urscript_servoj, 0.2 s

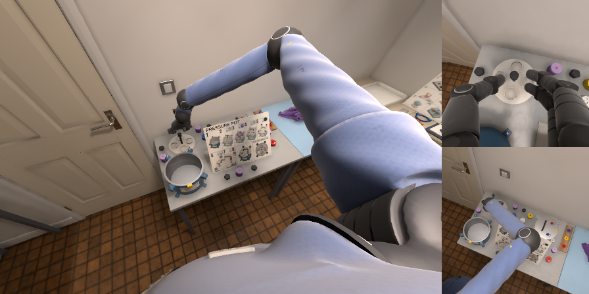R joints 92 22 -122 91 -38 -26 -128, 928 -23 167, 53 14 -84, 24 -97 -1, 40, tips 0 -32 177, 15 30 178, -15 30 178. Torso joints 877. Base. Head -19 50. Camera 131 -30 907, 60 -21 -77, -33 -95 0
servoj([1.6085, 0.3767, -2.1356, 1.5959, -0.6648, -0.4495, -2.2409])
rq_move(188)
set_thumb([0.000, -0.032, 0.177])
set_index([0.015, 0.030, 0.178])
set_middle([-0.015, 0.030, 0.178])
set_torso([0.877])
set_base([0.000, 0.000, 0.0000])
set_head([-0.3312, 0.8779])

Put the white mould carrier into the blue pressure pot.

servoj([1.5814, 0.3603, -2.1420, 1.5576, -0.6405, -0.4483, -2.2591])
set_head([-0.3296, 0.8779])
